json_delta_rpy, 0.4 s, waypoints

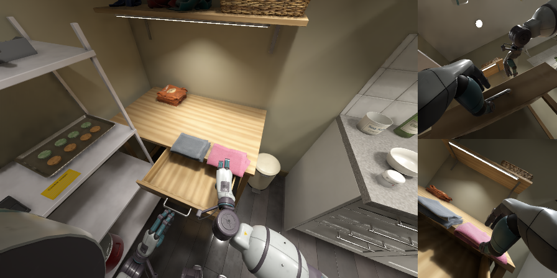R 501 22 887, 74 6 -67, 67 5 74, 50, tips 22 23 153, 30 94 155, 6 94 155. L 276 234 748, 92 -35 -17, -16 7 -98, 42, tips 21 -27 153, 30 -89 155, 6 -89 154. Base. Head 12 48. Camera 151 16 1507, 66 14 -74, 21 -98 0

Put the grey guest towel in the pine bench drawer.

{"right": {"position": {"x": 0.4, "y": 0.3, "z": -0.3}, "thumb": {"thumb_x": 0.1, "thumb_y": 0.1, "thumb_z": 0.0}, "index": {"index_x": 0.7, "index_y": -0.7, "index_z": 0.0}, "middle": {"middle_x": 0.0, "middle_y": 0.0, "middle_z": 0.4}}, "left": {"position": {"x": 6.8, "y": 5.9, "z": 58.2}, "rotation": {"roll": 0.1, "pitch": 0.3, "yaw": -8.8}, "grip": 0.39, "thumb": {"thumb_x": -0.1, "thumb_y": 3.1, "thumb_z": 0.0}, "index": {"index_x": 0.0, "index_y": -2.5, "index_z": 0.0}, "middle": {"middle_x": 0.0, "middle_y": -2.2, "middle_z": 0.0}}, "base": {"forward": 0.1, "left": 0.0, "turn_left": 0.0}}
